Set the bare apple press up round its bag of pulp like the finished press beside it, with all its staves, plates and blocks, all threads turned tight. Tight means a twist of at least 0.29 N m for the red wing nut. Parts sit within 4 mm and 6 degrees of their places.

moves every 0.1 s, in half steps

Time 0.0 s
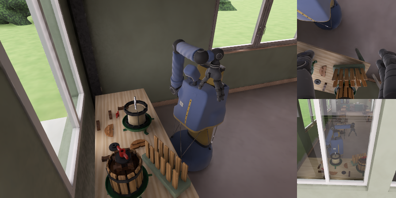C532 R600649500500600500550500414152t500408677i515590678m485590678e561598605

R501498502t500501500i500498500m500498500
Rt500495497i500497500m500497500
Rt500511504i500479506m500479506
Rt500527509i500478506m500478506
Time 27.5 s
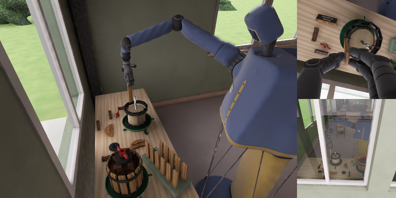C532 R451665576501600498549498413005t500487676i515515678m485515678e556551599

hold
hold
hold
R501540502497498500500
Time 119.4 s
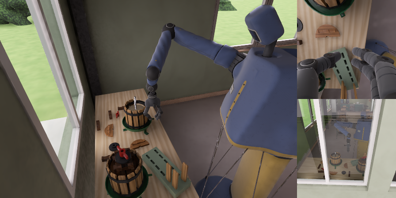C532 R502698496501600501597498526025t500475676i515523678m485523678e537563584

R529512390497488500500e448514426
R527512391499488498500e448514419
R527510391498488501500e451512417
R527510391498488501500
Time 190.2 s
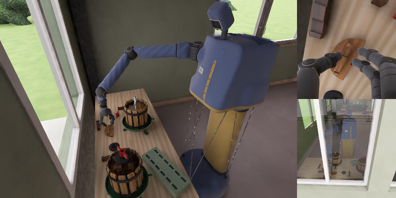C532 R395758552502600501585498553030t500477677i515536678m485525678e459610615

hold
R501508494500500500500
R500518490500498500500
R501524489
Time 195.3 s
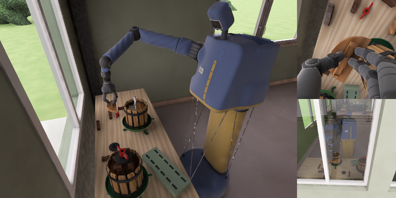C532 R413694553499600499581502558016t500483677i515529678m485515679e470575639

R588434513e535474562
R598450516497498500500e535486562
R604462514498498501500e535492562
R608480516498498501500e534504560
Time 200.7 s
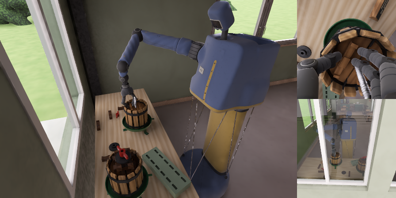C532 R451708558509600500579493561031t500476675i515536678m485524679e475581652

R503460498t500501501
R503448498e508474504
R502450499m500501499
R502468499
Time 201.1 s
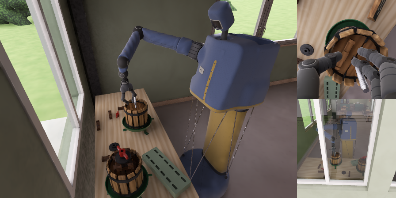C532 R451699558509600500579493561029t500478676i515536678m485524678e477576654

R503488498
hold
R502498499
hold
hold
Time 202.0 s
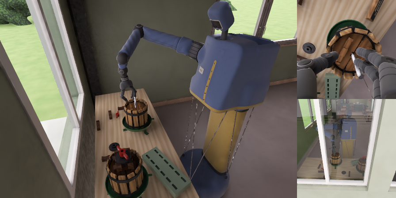C532 R451689558509600500578493562041t500468676i515532678m485531678e479572655

R491412469500478500500e503426468
R483440442498468501500e488430439
R473490420498468501500e468466419
R470534412500472503500
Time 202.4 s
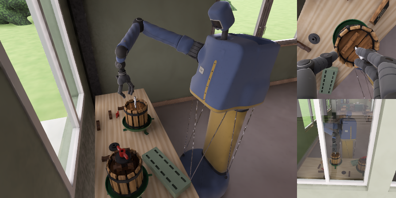C532 R447677548508600500565495576042t500467676i515531678m485531678e477559644

R468560409498474504500
R469564410497474502500
R472562411497476502500
R473562410496476505500
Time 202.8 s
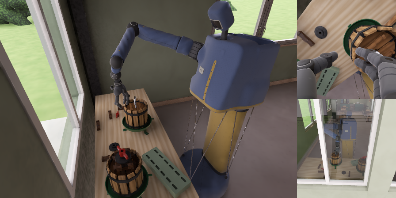C532 R440691529507600501550495586042t500467676i515531678m485531678e467564624

R472562408496476505500
R471562409496476505500
R469564408498476504500
R471564409498476504500
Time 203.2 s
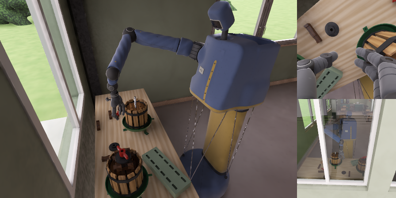C532 R434704510505600501534497594042t500467676i515531678m485531678e461572603

R471562409496476505500
R471562409496476505500
R471564409496476505500
R472564411498476504500
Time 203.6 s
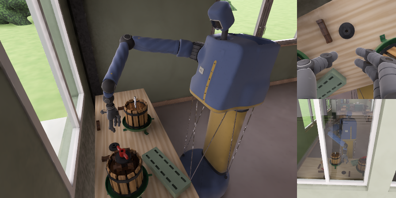C532 R427717491503600501517499599042t500467676i515531678m485531678e458581582

R471570414499476506500
R473576422499474506500
R477586434498474504500
R481596446498474504500
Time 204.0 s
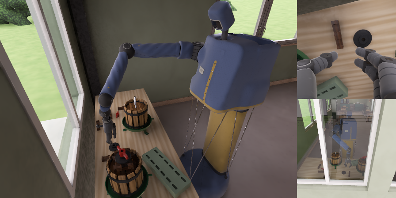C532 R421733475502600501499499600042t500467676i515531678m485531678e458592562

R488604461498474504500
R493604475498474504500e508588451
R499588488498482504500e506588478
R500564497497490502500e502578496
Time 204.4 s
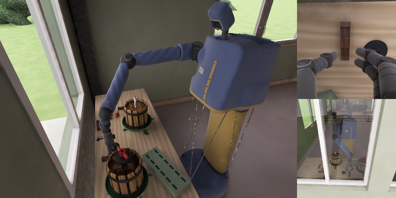C532 R419754469501600501482499598042t500467676i515531678m485531678e460608551

R501532502498496501500e503548500
hold
hold
R503498500
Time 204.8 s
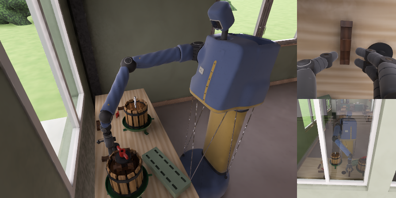C532 R419758469500600500480500598042t500467676i515531678m485531678e460613552

hold
hold
R501498502
R501498502
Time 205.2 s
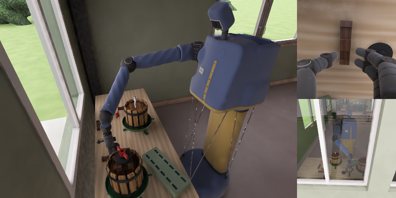C532 R419759469500600500480500598042t500467676i515531678m485531678e460613552

hold
hold
R503512498t500504500i500495500m500495500
R506528495500498500500
R508536494t500504500i500495500m500495500
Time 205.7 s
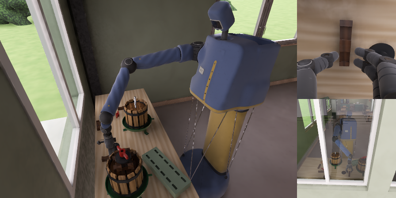C532 R419762469501600500479500598036t500470676i515528678m485528678e461615551

R508530494t500504500i500495500m500495500
R506518495t500504500i500495500m500495500
Rt500504500i500495500m500495500
Rt500499500i500499500m500499500
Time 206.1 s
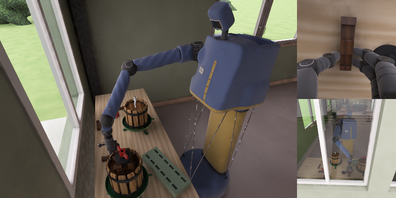C532 R420766468501600500479500598027t500473677i515523679m485523678e461619549

Rt500510497i500492498m500493498
Rt500521492i500485494m500485494
Rt500529487i500478491m500479491
Rt500527488m500479492
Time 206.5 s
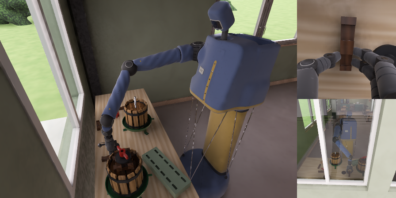C532 R420766468500600500479500598024t500476676i515522678m485522677e461619549

R503494500t500527488i500478491m500478492
R503476500
R503452500
R502420503
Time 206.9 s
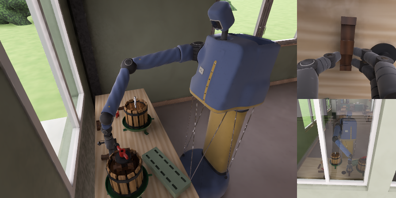C532 R420760468500600500479500598024t500476676i515522678m485522677e461615551

R508400507501498502500
R509388515
R514390522
R519392531
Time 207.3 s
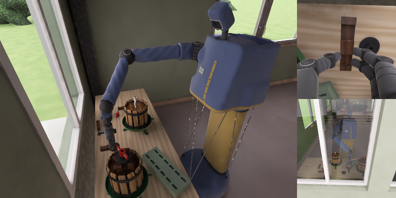C532 R422738472499600500478500598024t500476676i515522678m485522677e458600559

R522394539503498498500
R527400548
R531404554
R536412563504500499500
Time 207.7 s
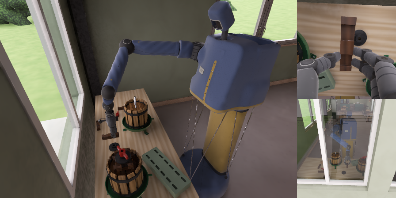C532 R427718482499600501477499597024t500476676i515522678m485522677e457585573

R538418569e506440564
R542424574504500499500
R543430578504500499500
R545438584506498498500
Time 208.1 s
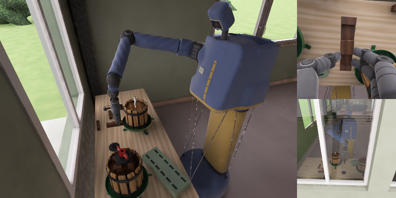C532 R435703498498600503477496597024t500476676i515522678m485522677e459573589

R546440586506498498500
R546442586
R546440583504500499500
R546440586507500500500e526458576
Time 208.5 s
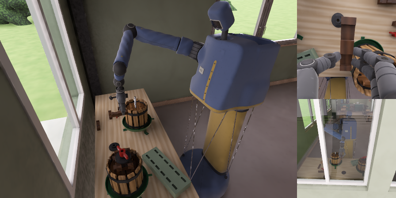C532 R444691516498600506476494597024t500476676i515522678m485522677e463564607

R547440585e529460574
R547442585506500501500e531464580
R546442586504500499500
R546442586506498498500
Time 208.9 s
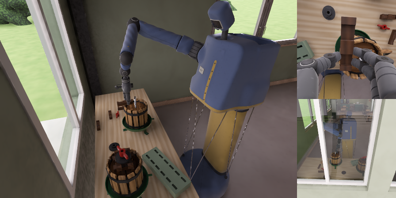C532 R453680534497600508476491597024t500476676i515522678m485522677e470556624

R547442587506498498500
R547442585507500500500
R546446586e548472579
R548466589506500498500e555460571
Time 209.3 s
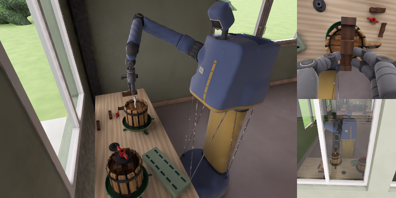C532 R461669552496599511476489596024t500476676i515522678m485522677e479550642

R548494589506498498500e548476566
R540540568e521516550
R524580542e492550526
R512604519504500499500e472560499
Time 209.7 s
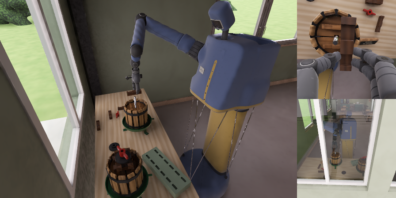C532 R468680565497599513475487596024t500476676i515522678m485522677e484551652

R504604505503500500500e469558489
R503582498
R506556498e482550503
R506528501e491540512
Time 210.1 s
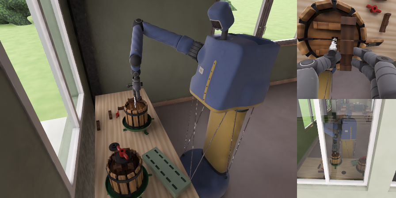C532 R468696565497599514475486596024t500476676i515522678m485522677e478561648

hold
hold
hold
hold
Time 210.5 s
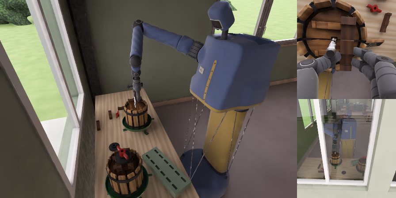C532 R468697565497599514475486596024t500476676i515522678m485522677e478563649

hold
R503496498
R504494495
hold
hold
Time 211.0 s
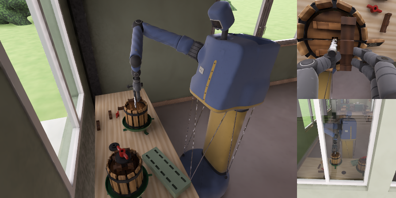C532 R468696565497599514475486596024t500476676i515522678m485522677e478563649

hold
R502518499502502503500
R500538497506502505500
R499536496506502505500
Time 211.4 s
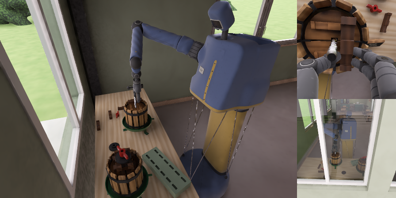C532 R468700565495599516476484596024t500476676i515522678m485522677e475565645

R502520496
R503506498
R506500498498500501500
R503500500489500499500
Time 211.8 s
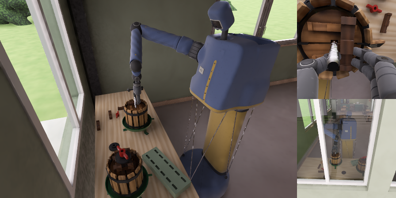C532 R468703564494598517477482596024t500476676i515522678m485522677e474567643

R501502504479500496500
R502504509479500496500
R502502506485498497500
R502500499
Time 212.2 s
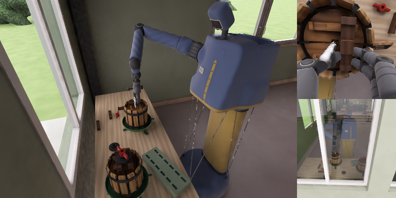C532 R467704565497600504476495597023t500476676i515522678m485522678e480572657

hold
hold
hold
R503500500
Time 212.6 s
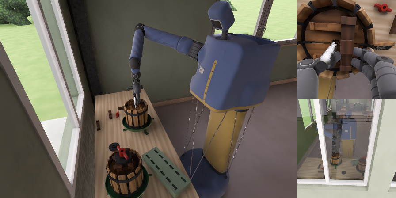C532 R467705565497600503475496597023t500476676i515522678m485522678e481572658

Rt500520492i500483494m500483494
R503498500t500507498i500494498m500494498
R504496499t500499500i500501500m500501500
Rt500498500i500502500m500502500
